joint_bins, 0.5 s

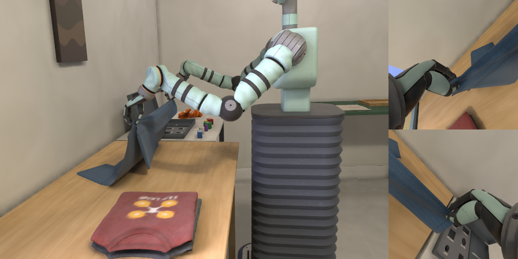R joints 38 33 -7 83 57 -93 41, 598 -315 262, 2 0 -100, 100 0 2, 2, tips 14 34 103, 18 48 105, 3 48 105. L joints 38 26 0 83 51 -97 37, 599 307 261, 2 0 -100, -100 0 -2, 0, tips 13 -37 102, 18 -49 104, 3 -50 104. Torso joints 356. Base. Camera 169 1519 517, 16 -96 -22, -99 -16 -3

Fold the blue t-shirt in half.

96 129 129 159 116 142 130 0 128 128 128 128 128 128 128 128 128 96 126 126 159 118 140 128 0 128 128 128 128 128 128 128 128 128 128 128 128 128
